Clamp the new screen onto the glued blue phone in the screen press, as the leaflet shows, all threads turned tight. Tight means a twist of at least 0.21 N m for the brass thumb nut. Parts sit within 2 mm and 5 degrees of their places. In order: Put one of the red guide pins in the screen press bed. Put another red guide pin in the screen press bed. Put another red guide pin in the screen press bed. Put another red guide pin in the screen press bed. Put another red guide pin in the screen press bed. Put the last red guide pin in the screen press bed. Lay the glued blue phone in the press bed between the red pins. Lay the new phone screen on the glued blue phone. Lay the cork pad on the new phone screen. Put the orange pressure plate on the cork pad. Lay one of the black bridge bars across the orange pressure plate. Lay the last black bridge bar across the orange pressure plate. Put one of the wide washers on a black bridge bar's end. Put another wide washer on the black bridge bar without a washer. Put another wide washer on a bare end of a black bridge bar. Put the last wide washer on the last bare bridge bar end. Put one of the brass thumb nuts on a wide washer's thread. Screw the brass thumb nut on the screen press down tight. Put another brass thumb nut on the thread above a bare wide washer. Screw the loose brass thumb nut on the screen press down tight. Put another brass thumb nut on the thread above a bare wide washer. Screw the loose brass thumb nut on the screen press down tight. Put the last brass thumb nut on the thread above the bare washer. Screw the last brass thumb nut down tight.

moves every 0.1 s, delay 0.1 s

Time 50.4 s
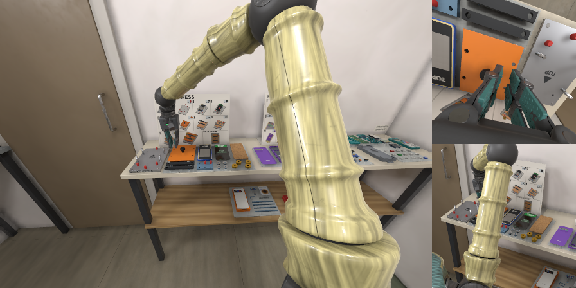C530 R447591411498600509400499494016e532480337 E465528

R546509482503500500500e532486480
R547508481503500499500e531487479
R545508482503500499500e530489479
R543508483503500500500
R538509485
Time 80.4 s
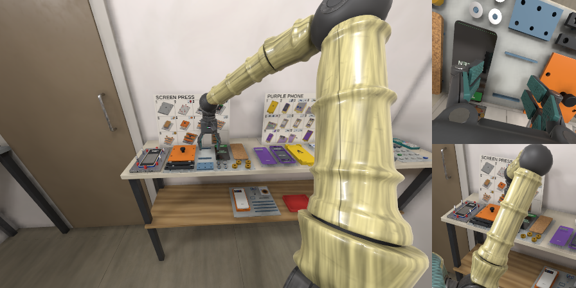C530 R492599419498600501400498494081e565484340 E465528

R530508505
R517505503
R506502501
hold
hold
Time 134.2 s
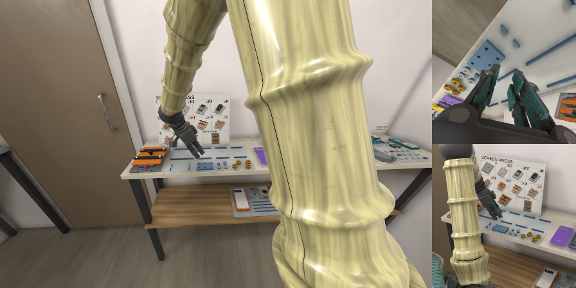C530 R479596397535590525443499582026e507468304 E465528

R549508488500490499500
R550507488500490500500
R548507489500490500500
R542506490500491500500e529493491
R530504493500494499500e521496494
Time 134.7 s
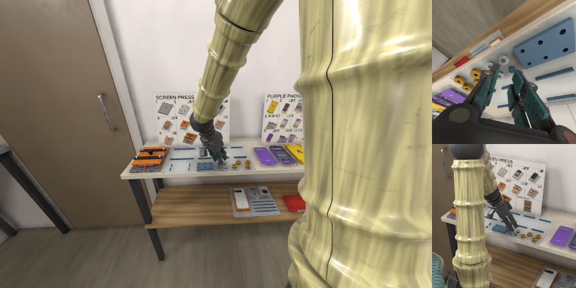C530 R505600391529590532428499569026e525462298 E465528

R518502495500497499500
R506501498
hold
hold
hold
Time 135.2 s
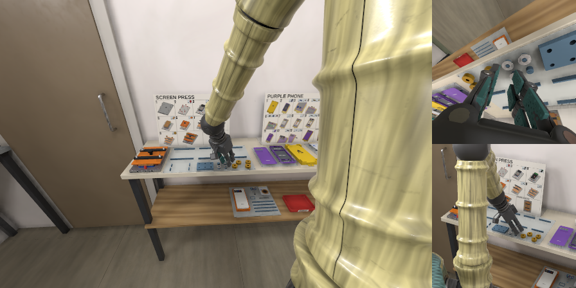C530 R512601389528590533425499566026e531461296 E465528

R500501500
R500504500
R500506500
R500507499
R500506499
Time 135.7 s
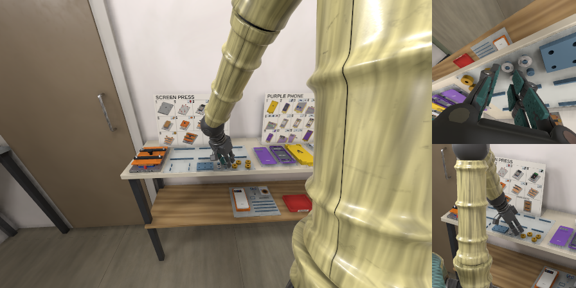C530 R512603389528590533425499566026e529461296 E465528

R500504500
hold
hold
R500500499500500500489
hold
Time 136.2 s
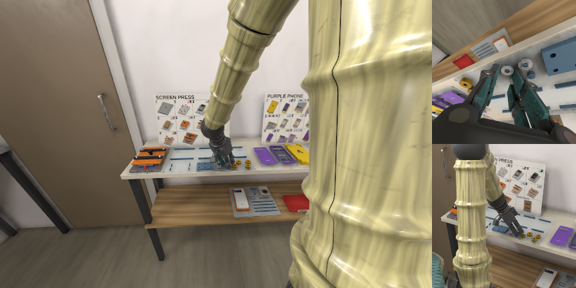C530 R512604389528590533425499566026e527462297 E465528

hold
hold
hold
R499499500500500500493
hold
R500500500500500500504
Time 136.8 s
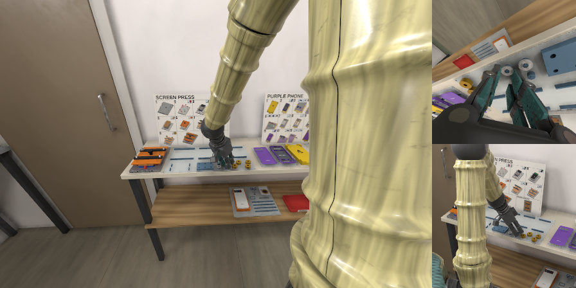C530 R512604389528590533425499566021e527462297 E465528

hold
hold
hold
R499494500
R498487500
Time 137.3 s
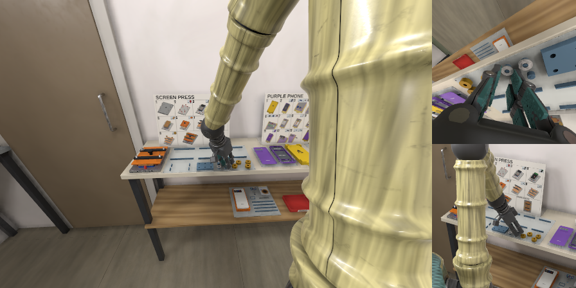C530 R512604389528590533425499566021e527462297 E465528

R490481500500502500500e510497493
R480479501500504500500
R466483503500507500500
R455489503500509500500
R449494503500510500500e465507508
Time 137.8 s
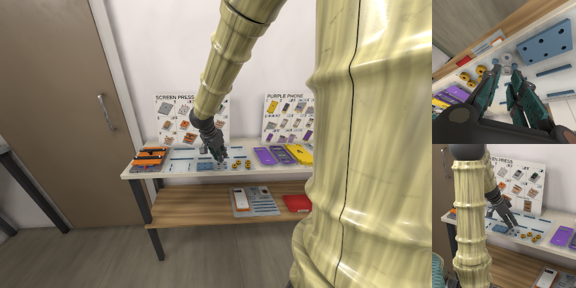C530 R501595390531590531431499572021e527461295 E465528

R449495503500511500500e466509510
R449495503500511500500
R448495503500511501500
R447495503500510501500e465513509
R448495504500510500500e466514510
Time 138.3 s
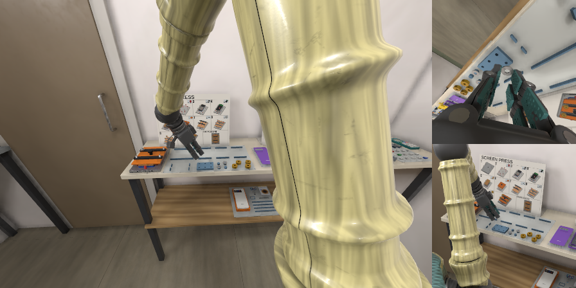C530 R473592392537590524447499585021e507466298 E465528

R448496504500511500500e466516510
R449496503500511500500
R449495503500511501500
R449495504500511501500
R448497504500511500500e467522511
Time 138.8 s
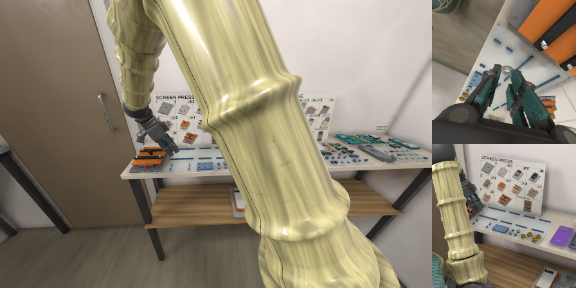C530 R445589393540590515465500594021e488475303 E465528

R448500503500510500500e475523520
R449502503500510500500e480524525
R449503504500511501500e476527522
R451506503501510501500e471529516
R455508502501509500500e476529519
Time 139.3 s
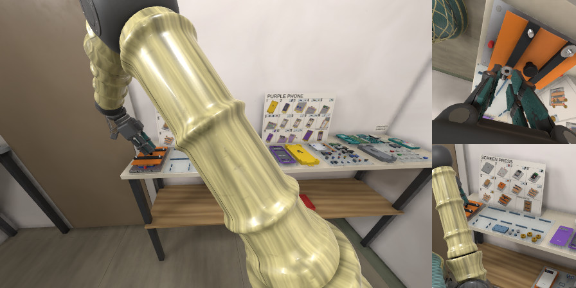C530 R420590395543590507483500599021e473489313 E465528

R468508502500507500500e488523522
R482506503500504500500e496514516
R493503501
hold
hold
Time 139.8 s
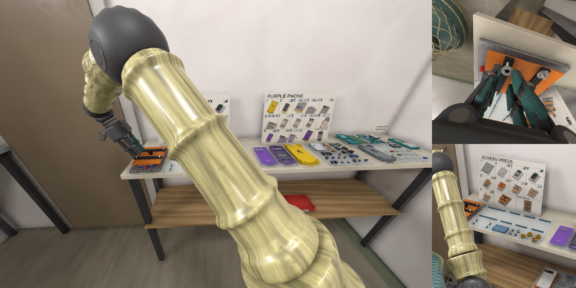C530 R404593396544590503494500600021e465499321 E465528

hold
R500500500500500501500
R500501500
R500502500500500501500
R500503500
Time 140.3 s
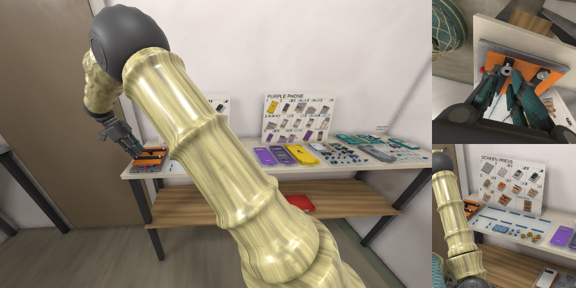C530 R404593396543590503493500600021e466499321 E465528

R500503499
hold
R500501500
R500502500
R500502500
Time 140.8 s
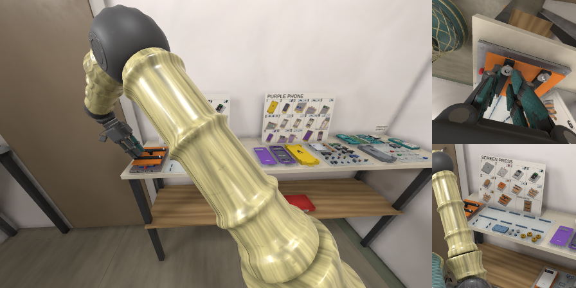C530 R405595396542591503493500600021e466499321 E465528

R500503500
R500505500
R500506500
R500505500
hold
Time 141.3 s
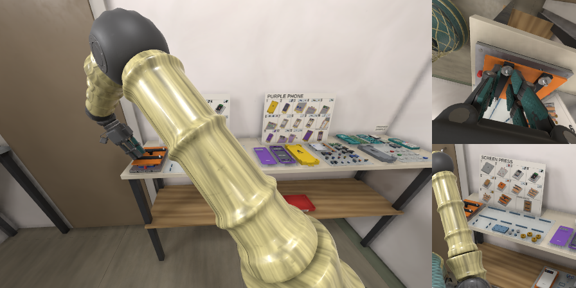C530 R405597396542591503493500600021e465500321 E465528

hold
R500501499500500500510
R500501499500500500505
hold
hold
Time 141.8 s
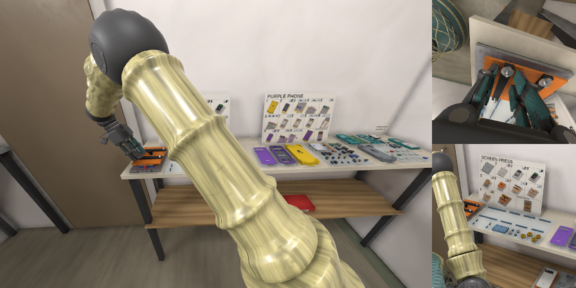C530 R404597396542591503493500600027e465500321 E465528

R501497500
R501492500
R505485499500499500500
R515479499500497500500
R527477498500494500500
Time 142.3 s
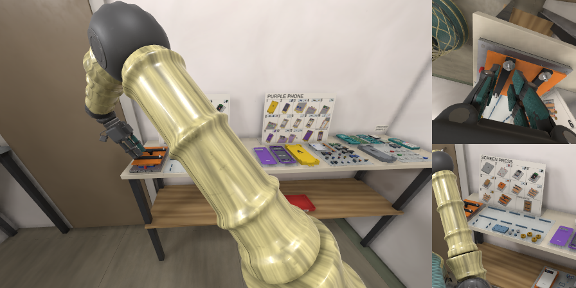C530 R406593395542591504492500600026e466498320 E465528

R539482497500491500500e532470490
R548490496500489500500e538469490
R552498496500489500500e538471489
R553503496500489499500e537474490
R553505496500488499500
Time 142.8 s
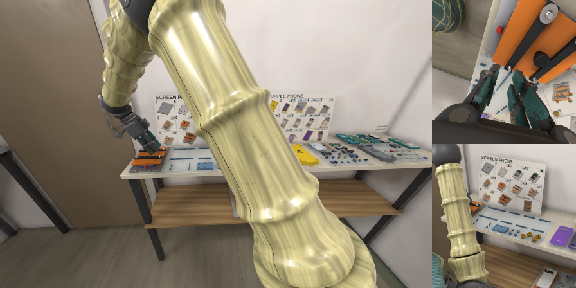C530 R430587394541591512474499597026e483483314 E465528

R553507496500488499500
R553508496500488500500e537481493
R552509496499488500500e539483495
R552510497500489500500e538485495
R552510496500489499500e537487494
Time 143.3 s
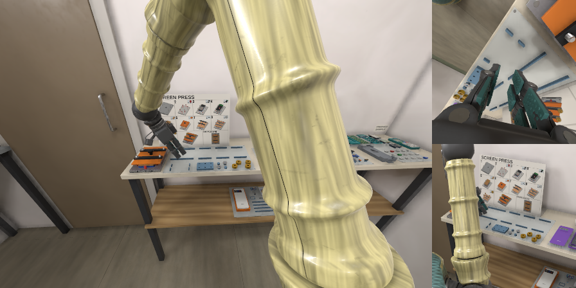C530 R458592392537591520453499588026e503471310 E465528

R552509495500488499500e537488493
R552509496500488500500e537489492
R552509496500488500500e537490492
R551509495500489499500e537492493
R549509495500489499500e536493493
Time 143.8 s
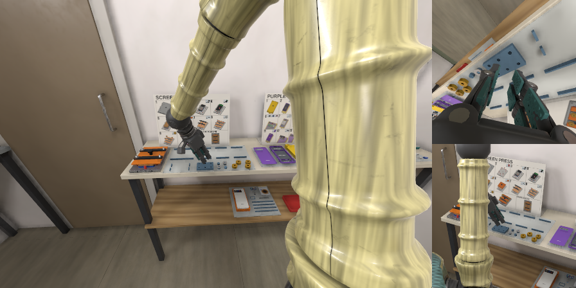C530 R487598390532590529434499575026e524465306 E465528

R543508497500491500500e530495493
R531505498500493500500e521497494
R518503498500496499500e512498496
R507501499e504499499
hold
